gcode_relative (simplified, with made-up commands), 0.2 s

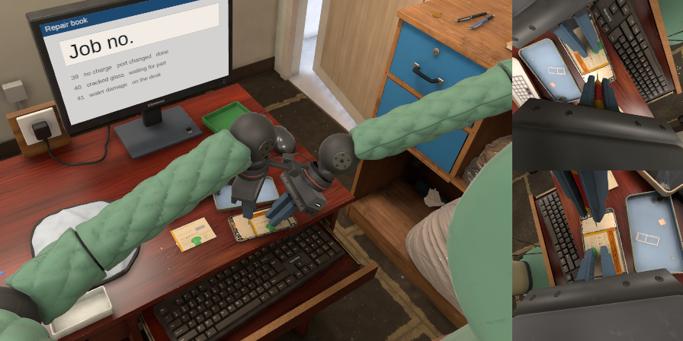R 606 -191 21, 13 66 -74, 98 -18 0, 13. L 623 -137 64, 0 0 -100, -66 75 0, 13. Base. Camera 95 211 824, 58 -40 -71, -53 -85 4

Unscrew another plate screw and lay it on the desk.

T1 G91 G1 X0.0 Y0.0 Z0.0 A0.0 B0.0 C0.0 S13.0
T2 G91 G1 X-0.1 Y0.2 Z0.3 A0.0 B0.0 C0.0 S0.0
